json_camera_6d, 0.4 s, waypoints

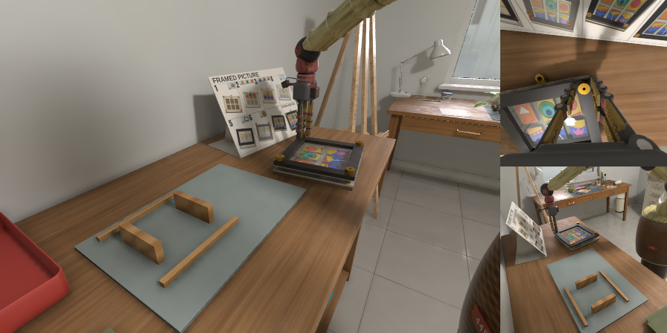R 194 -131 959, 2 90 44, 59 -36 72, 32. Base. Camera 1218, -1 -90 -44
{"arm": {"position": [0.194, -0.131, 0.959], "rotation": [-0.809, -0.243, 0.536, 0.588, -0.362, 0.723], "gripper": 0.032}, "base": [0.000, 0.000, 0.000]}

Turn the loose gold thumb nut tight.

{"arm": {"position": [0.198, -0.182, 0.922], "rotation": [-0.809, -0.244, 0.535, 0.588, -0.363, 0.723], "gripper": 0.072}, "base": [0.000, 0.000, 0.000]}
